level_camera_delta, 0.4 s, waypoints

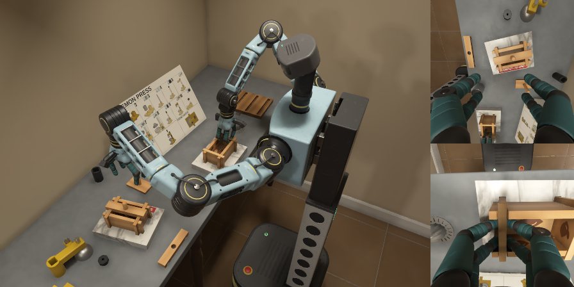R 34 1037 1176, -1 100 -1, -50 -2 -86, 5, tips 18 -10 130, 19 11 130, -19 11 131, -19 -10 130. L -291 831 782, 0 100 0, -87 0 49, 70, tips 19 43 131, 19 -43 131, -19 -43 131, -19 43 131. Base. Camera 1113, -1 67 74, 100 1 0

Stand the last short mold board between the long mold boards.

R500500501500500500502t500498500i500502500m500502500r500498500 L500500500500500500474t500486500i500514500m500514500r500486500 B500500500
